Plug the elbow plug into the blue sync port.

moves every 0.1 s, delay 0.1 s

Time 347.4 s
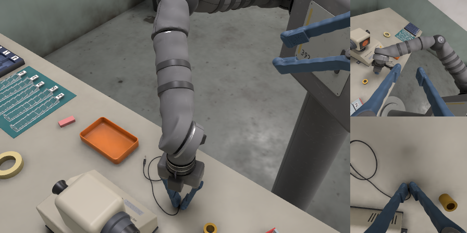C546 R504693363500600500594500465004e502589437 L546582371431554547535468588040e624590276

R500499500
R500495500500500500497
R500495500
hold
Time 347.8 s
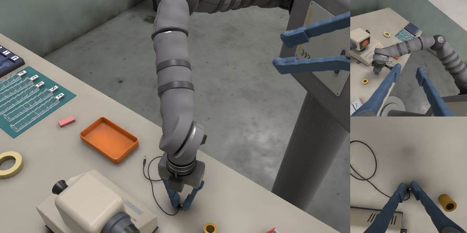C546 R504693363500600500594500465012e502589437 L547582371431554547535468588040e624590276

hold
hold
hold
hold
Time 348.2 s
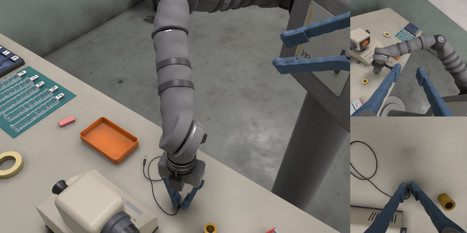C546 R504692363500600500594500465008e502589437 L546582371431554547535468588040e624590276

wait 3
R499500500e502495497
Re503493497
R499500500500500501500
hold
hold
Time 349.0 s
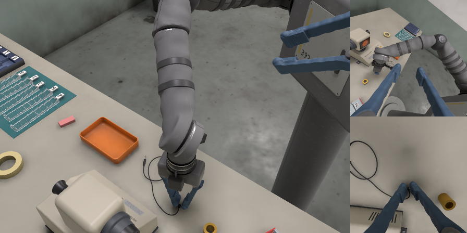C546 R504692363500600500594500465008e503587436 L546582371431554547535468588040e624590276

hold
R500500500500500500510
hold
hold
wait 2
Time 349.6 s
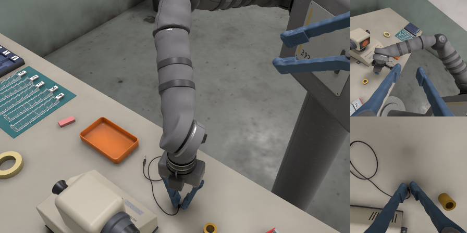C546 R504692363500600500594500465009e503587436 L546582371431554547535468588040e624590276

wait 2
R499500500500500501500
R498501499501500502500
R498502499
R499504499
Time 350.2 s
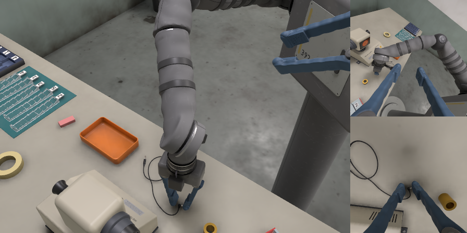C546 R504692363499600500594501465018e504587436 L546582371431554547535468588040e624590276

R500505500
R500505500
R500504500
R500502500500500501493
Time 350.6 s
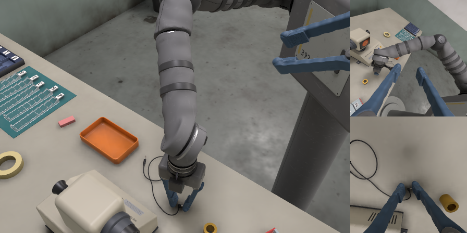C546 R504693363498600501594502465018e504587435 L547582371431554547535468588040e624590276

hold
hold
R500502500500500500500
hold
hold
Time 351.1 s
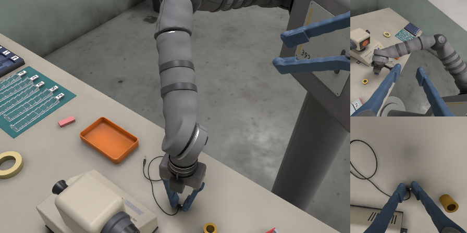C546 R504694363497600501594503465011e504587435 L547582371431554547535468588040e624590276

hold
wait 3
R500500500
hold
R500499500
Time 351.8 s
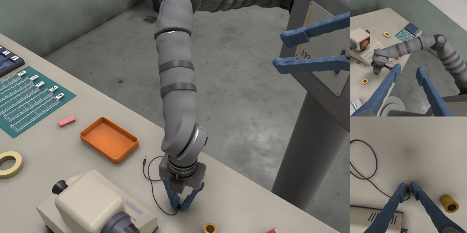C546 R504694363498600501594502465011e504587435 L546582371431554547535468588040e624590276

R500498500
hold
hold
hold
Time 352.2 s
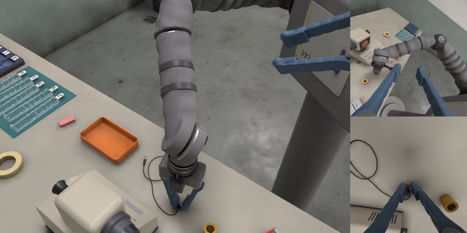C546 R504693363497600501594503465011e504587435 L546582371431554547535468588040e624590276

hold
hold
hold
hold
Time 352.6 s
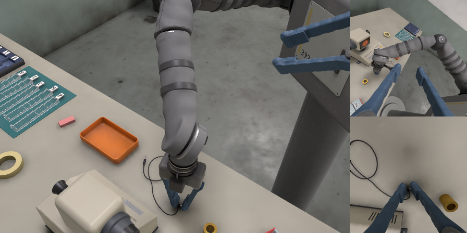C546 R504693363497600501594503465011e504587435 L546582371431554547535468588040e624590276

hold
hold
R499495498499500500500
R498491496496499501496
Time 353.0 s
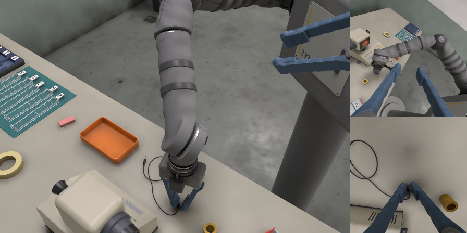C546 R504693363498600501594503465011e504587435 L546582371431554547535468588040e624590276

R496490491490498502500
R495493486485496504500
R493496482480495505500
R494497481479494505500
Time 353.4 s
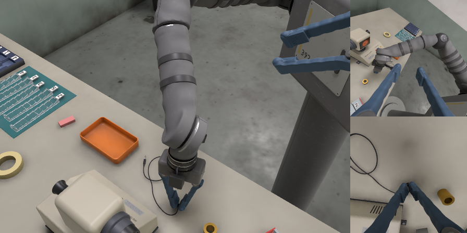C546 R502691360495599491595502467004e503585438 L546582371431554547535468588040e624590276

R496498486484496503500
hold
R500503496
R500507498
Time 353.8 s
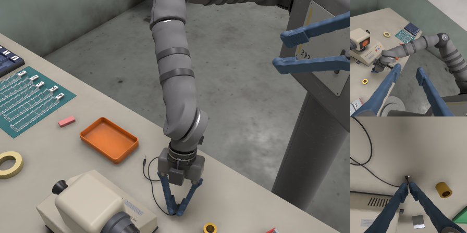C546 R501690356492596474596500471004e499586445 L546582371431554547535468588040e624590276

R500510499
R500510501
R502507506500501500500
R504504513500503500500
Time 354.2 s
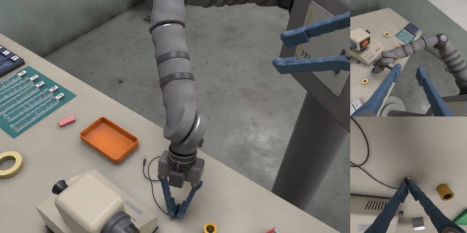C546 R501693355492596474596500471004e499588444 L546582371431554547535468588040e624590276

R506502518500505500500
R507501521500506500500
R509501522501506500500
R511501524501506499500
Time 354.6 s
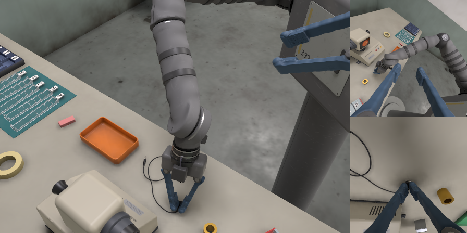C546 R503693360491596474594500467003e498587447 L546582371431554547535468588040e624590276

R514502524502506499500
R515501525502507499500
R517502526503507499500
R518502526503507498500
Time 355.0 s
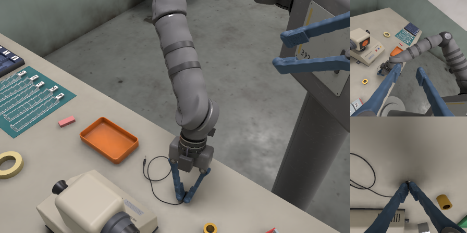C546 R507693369489597476591500460003e498583451 L546582371431554547535468588040e624590276

R518502527503507498500
R519502528503507498500
R519502527503507498500
R519502526503507498500
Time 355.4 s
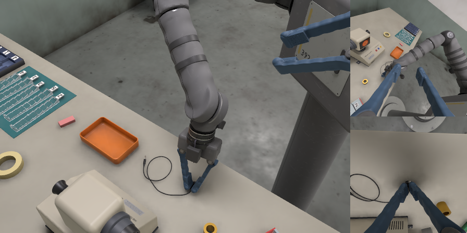C546 R512693376489597479589500454004e497581453 L546582371431554547535468588040e624590276

R518502526503506498500
R518501527503506498497
R517501527503507498503
R517501525503507498500
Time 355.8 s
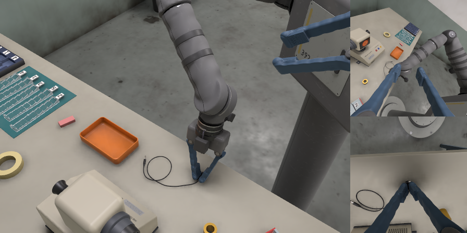C546 R518693384490598483585500448003e497580456 L546582371431554547535468588040e624590276

R512501517
R508502511502503499497
R503502505501501500500
hold
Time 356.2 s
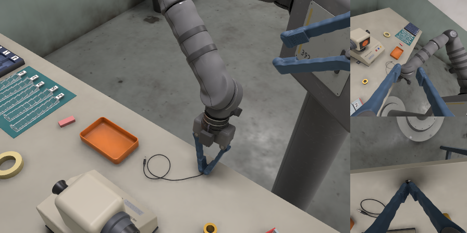C546 R521693389490598485582500443000e497579457 L546582371431554547535468588040e624590276

hold
hold
hold
hold
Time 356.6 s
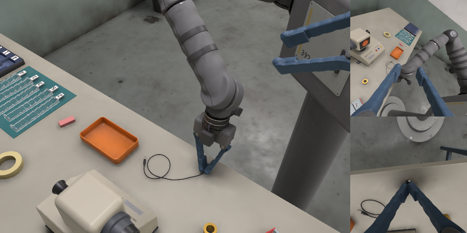C546 R521693389490598486582500443000e497578457 L546582371431554547535468588040e624590276

R504501505499501500500
R508501509498502501500
R511501514497503502500
R512501515497503502500
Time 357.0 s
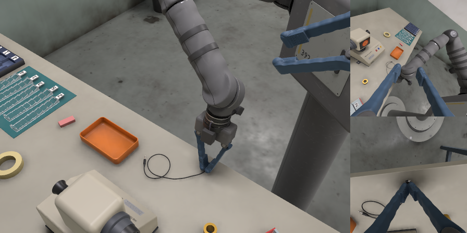C546 R523693391489598485582500442000e497578458 L546582371431554547535468588040e624590276

R512501516497504502500
R512502516497504502500
R512502515498504502500
R511503514
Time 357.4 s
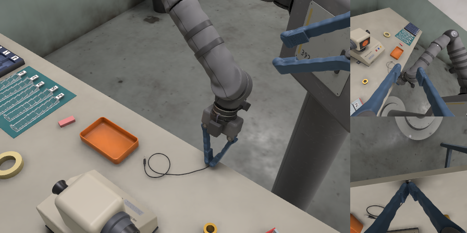C546 R526693395486597482579500439000e496578460 L546582371431554547535468588040e624590276

R510504512500503500500
R509505511500502500506
R505502506
hold
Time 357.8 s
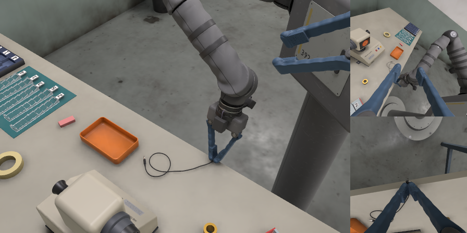C546 R529694399485597481577500437000e496579461 L546582371431554547535468588040e624590276

hold
hold
R500500500
hold
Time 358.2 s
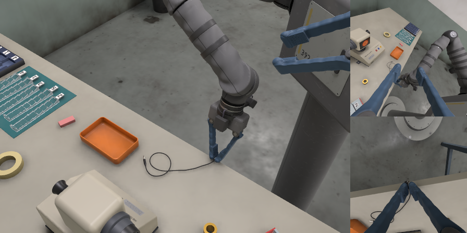C546 R530694400484597481577500436002e496580461 L546582371431554547535468588040e624590276

R500499500500500500522
R501494501
R504491501
R506491506500499500500
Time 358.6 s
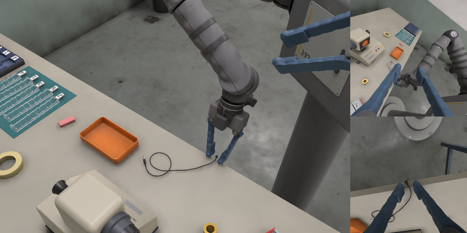C546 R530693400484597481577500436024e496579462 L546582371431554547535468588040e624590276

R508491511500498500500
R510493514500497499500
R510495514
R508497512
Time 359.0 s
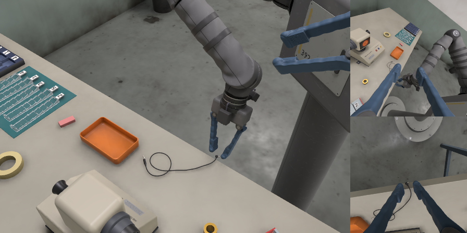C546 R533690404485597481579500438024e496576464 L546582371431554547535468588040e624590276

R505499507500499500500
hold
hold
hold
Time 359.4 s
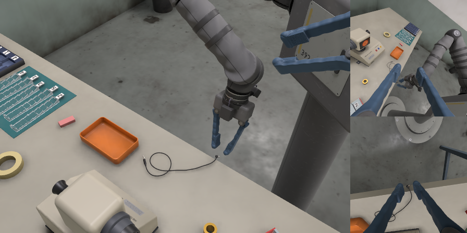C546 R534690405485597481579500439024e496576465 L546582371431554547535468588040e624590276

R500501500500500500506
R499505498498499499500
R499510496496497498500
R498513495495497498500
R499513495
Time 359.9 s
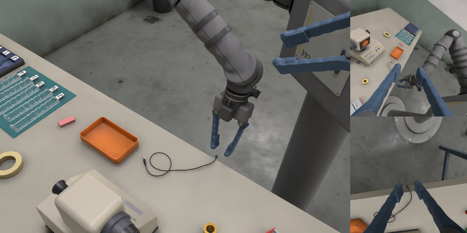C546 R534691405486597479580498440030e495578466 L547582371431554547535468588040e624590276

R499512496497499499500
R499511497
R498511497
R499510498
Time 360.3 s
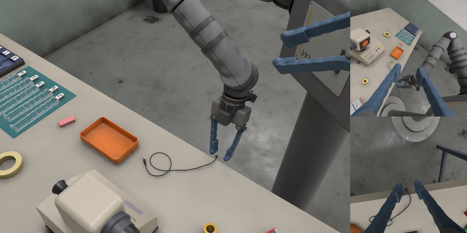C546 R533695404488596475581495441030e494582467 L546582371431554547535468588040e624590276

R499507498
hold
hold
hold
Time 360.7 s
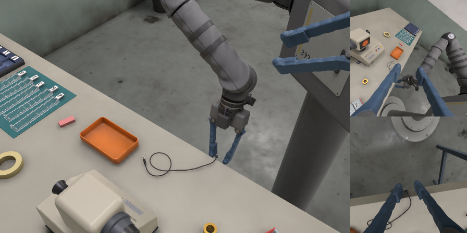C546 R533698403488596475581495441030e494584466 L546582371431554547535468588040e624590276

hold
R500500500500500500479
hold
hold
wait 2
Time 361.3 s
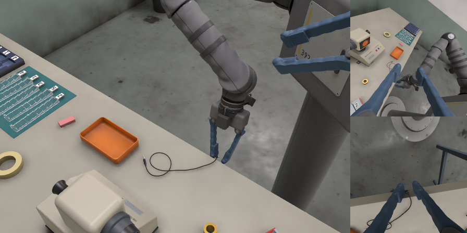C546 R533698403488596475581495441011e493584466 L546582371431554547535468588040e624590276

hold
hold
hold
R502501502
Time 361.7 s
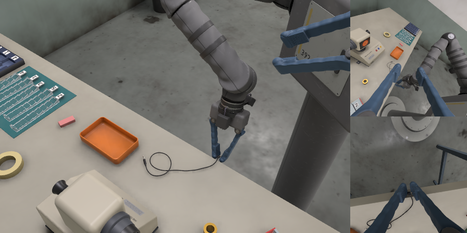C546 R533698403488596475581495441008e493584466 L546582371431554547535468588040e624590276

R503501504
R504502505
R504501505
R503501504
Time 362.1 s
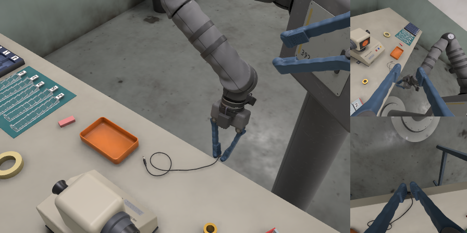C546 R534698404488596475581495441008e493585467 L546582371431554547535468588040e624590276

hold
hold
hold
hold
